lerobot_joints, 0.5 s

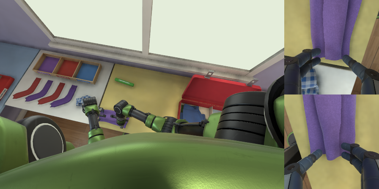R joints -57 5 70 33 -86 69, 249 122 40, 9 -3 -100, 95 -30 10, 41, tips 0 -29 145, 12 29 146, -12 29 146. L joints 17 -14 92 -17 -103 -35, 307 310 48, 16 -5 -99, -94 30 -16, 47, tips 0 33 146, 12 -32 146, -12 -32 146. Torso joints 761. Base. Head -6 69. Camera 87 -4 1001, 36 -4 -93, -10 -100 0
{"right_j1.pos": -56.7, "right_j2.pos": 4.9, "right_j3.pos": 70.2, "right_j4.pos": 33.2, "right_j5.pos": -86.1, "right_j6.pos": 68.8, "right_grip.pos": 32, "right_thumb_x.pos": 0.0, "right_thumb_y.pos": -28.9, "right_thumb_z.pos": 145.1, "right_index_x.pos": 11.5, "right_index_y.pos": 28.8, "right_index_z.pos": 146.3, "right_middle_x.pos": -11.5, "right_middle_y.pos": 28.8, "right_middle_z.pos": 146.5, "left_j1.pos": 16.8, "left_j2.pos": -14.4, "left_j3.pos": 91.9, "left_j4.pos": -17.4, "left_j5.pos": -102.7, "left_j6.pos": -34.6, "left_grip.pos": 37, "left_thumb_x.pos": 0.0, "left_thumb_y.pos": 32.6, "left_thumb_z.pos": 145.5, "left_index_x.pos": 11.5, "left_index_y.pos": -31.6, "left_index_z.pos": 146.4, "left_middle_x.pos": -11.5, "left_middle_y.pos": -31.6, "left_middle_z.pos": 146.3, "t1.pos": 761.5, "forward.pos": 0.0, "left.pos": 0.0, "turn_left.pos": 0.0, "pan.pos": -5.6, "tilt.pos": 68.8}

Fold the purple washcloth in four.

{"right_j1.pos": -55.9, "right_j2.pos": 5.5, "right_j3.pos": 68.9, "right_j4.pos": 33.5, "right_j5.pos": -86.3, "right_j6.pos": 67.9, "right_grip.pos": 32, "right_thumb_x.pos": 0.0, "right_thumb_y.pos": -29.7, "right_thumb_z.pos": 145.0, "right_index_x.pos": 11.5, "right_index_y.pos": 28.9, "right_index_z.pos": 147.2, "right_middle_x.pos": -11.5, "right_middle_y.pos": 27.5, "right_middle_z.pos": 146.0, "left_j1.pos": 15.1, "left_j2.pos": -11.8, "left_j3.pos": 87.2, "left_j4.pos": -18.3, "left_j5.pos": -104.3, "left_j6.pos": -32.9, "left_grip.pos": 38, "left_thumb_x.pos": 0.0, "left_thumb_y.pos": 32.9, "left_thumb_z.pos": 145.5, "left_index_x.pos": 11.5, "left_index_y.pos": -31.8, "left_index_z.pos": 146.4, "left_middle_x.pos": -11.5, "left_middle_y.pos": -31.9, "left_middle_z.pos": 146.3, "t1.pos": 761.4, "forward.pos": 0.1, "left.pos": 0.0, "turn_left.pos": 0.0, "pan.pos": -5.5, "tilt.pos": 68.8}
